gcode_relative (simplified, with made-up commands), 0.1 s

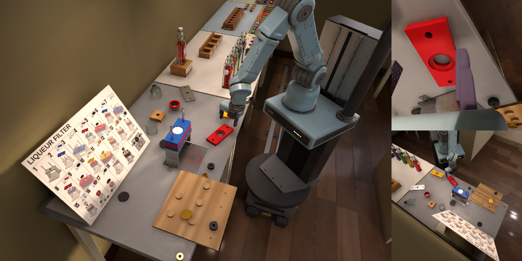R 440 -19 916, 0 0 -100, -32 95 0, 67. Base. Camera 1024 636 1689, -37 -62 -69, -87 50 1

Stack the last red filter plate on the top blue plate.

G91 G1 X5.9 Y0.9 Z-2.3
